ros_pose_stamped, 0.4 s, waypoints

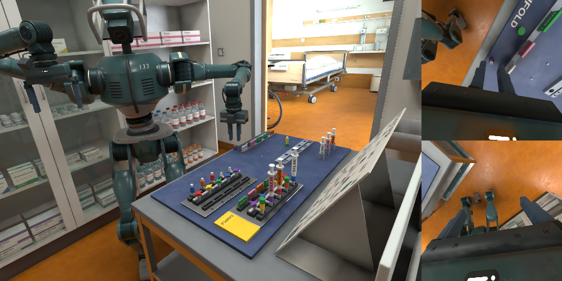R 361 -208 312, 0 0 -100, 0 -100 0, 110. L 249 394 71, -1 0 -100, 63 77 0, 24. Base. Camera 1207 87 465, -91 19 -37, 23 97 -7
right_pose: {position: {x: 0.3612, y: -0.2079, z: 0.3117}, orientation: {x: -1.000, y: 0.000, z: 0.000, w: 0.000}}
right_gripper: {position: 0.1100}
left_pose: {position: {x: 0.2488, y: 0.3943, z: 0.0705}, orientation: {x: -0.336, y: -0.942, z: 0.000, w: 0.003}}
left_gripper: {position: 0.0240}
base: {forward: 0.0000, left: 0.0000, turn_left: 0.000}

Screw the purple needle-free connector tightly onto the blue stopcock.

right_pose: {position: {x: 0.3611, y: -0.2079, z: 0.3122}, orientation: {x: -1.000, y: 0.000, z: 0.000, w: 0.000}}
left_pose: {position: {x: 0.2499, y: 0.3934, z: 0.0346}, orientation: {x: -0.311, y: -0.950, z: 0.000, w: -0.001}}
base: {forward: 0.0001, left: 0.0003, turn_left: 0.000}
